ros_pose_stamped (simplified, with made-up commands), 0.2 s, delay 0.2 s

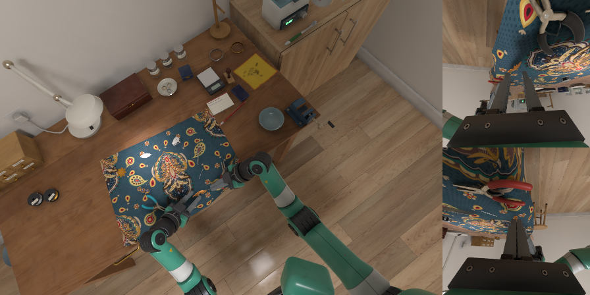R 537 22 789, 19 70 -68, -96 27 0, 0. L 548 104 785, 34 -62 -71, 88 48 0, 25. Base. Camera 360 -7 1697, 31 -8 -95, -52 -85 -10
right_pose: {position: {x: 0.5374, y: 0.0220, z: 0.7891}, orientation: {x: -0.555, y: 0.730, z: 0.242, w: 0.317}}
right_gripper: {position: 0.0000}
left_pose: {position: {x: 0.5479, y: 0.1041, z: 0.7854}, orientation: {x: 0.472, y: 0.795, z: -0.193, w: 0.329}}
left_gripper: {position: 0.0250}
base: {forward: 0.0000, left: 0.0000, turn_left: 0.000}

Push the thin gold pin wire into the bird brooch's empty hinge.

right_pose: {position: {x: 0.5344, y: 0.0409, z: 0.7891}, orientation: {x: -0.574, y: 0.715, z: 0.251, w: 0.311}}
right_gripper: {position: 0.0018}
left_pose: {position: {x: 0.5409, y: 0.1228, z: 0.7854}, orientation: {x: 0.451, y: 0.806, z: -0.186, w: 0.334}}
base: {forward: 0.0003, left: 0.0066, turn_left: -0.040}
